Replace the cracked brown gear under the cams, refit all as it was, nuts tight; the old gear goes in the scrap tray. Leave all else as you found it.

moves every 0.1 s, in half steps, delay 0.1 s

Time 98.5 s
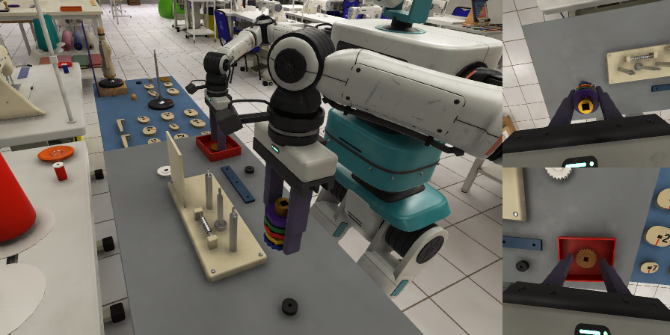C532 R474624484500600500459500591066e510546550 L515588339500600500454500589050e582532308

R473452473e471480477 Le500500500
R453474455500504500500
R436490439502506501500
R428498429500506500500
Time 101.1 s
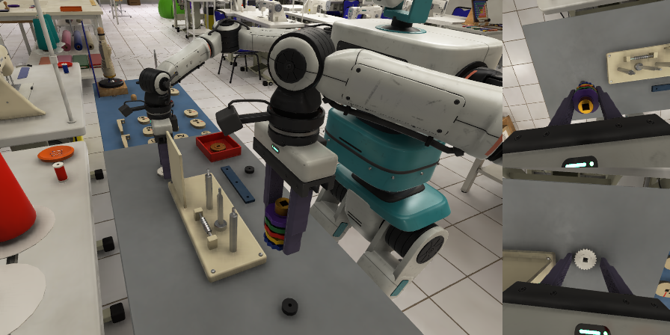C532 R440632447500600500463500593070e481546507 L515588339500600500454500589050e583533308

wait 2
R500498500500500500460
R500498500500500500460
R500500500500500500460
hold
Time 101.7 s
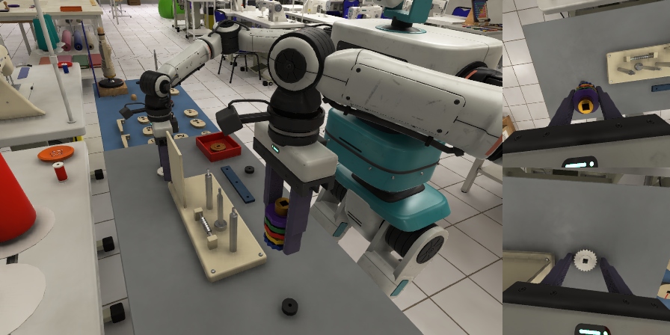C532 R440633447500600500463500593069e481546507 L515588339500600500454500589050e582533308

R500500500500500500460
R500500500500500500490
R500500500500500500490
R500500500500500500490
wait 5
R500482500
R500462500
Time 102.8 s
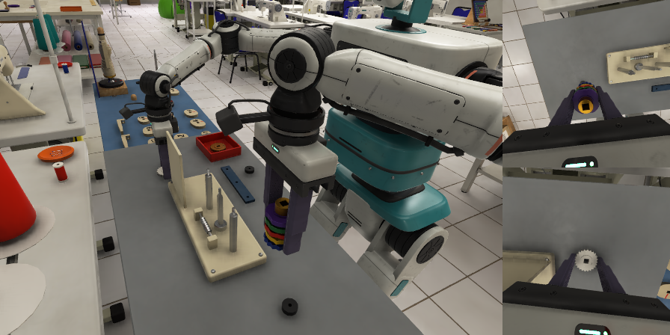C532 R440633447500600500463500593053e481546507 L515588339500600500454500589050e582533308

R500434500
R500414500
R502400501500498500500e504454504
R502396501
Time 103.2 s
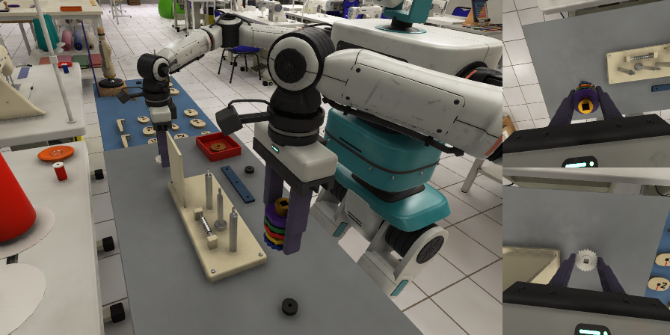C532 R439617446500600500463500593053e482538509 L515588339500600500454500589050e582533308

R500394500500498500500
R501396498501498498500
R508404488501498498500
R520416474500498500500
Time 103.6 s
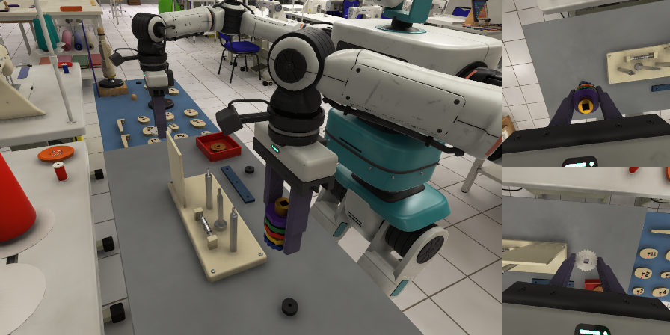C532 R440594446500600500461500592053e483530508 L515588339500600500454500589050e582533308

R535442453500498500500
R551468434500496500500e497474461
R559486422
R563496418500498500500
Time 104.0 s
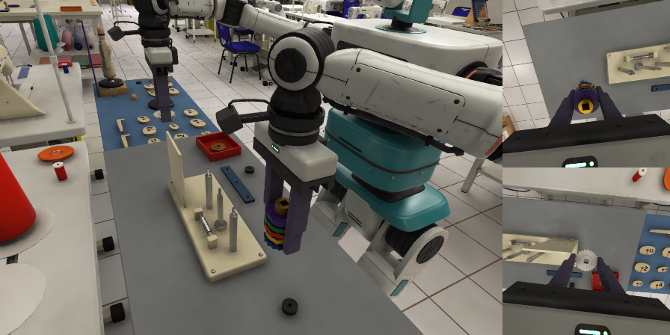C532 R448583435500600500459500591053e482524500 L515588339500600499454500589050e582533308

R564500416
R564500416499498497500
R564500416
R564500416500498500500e506484434
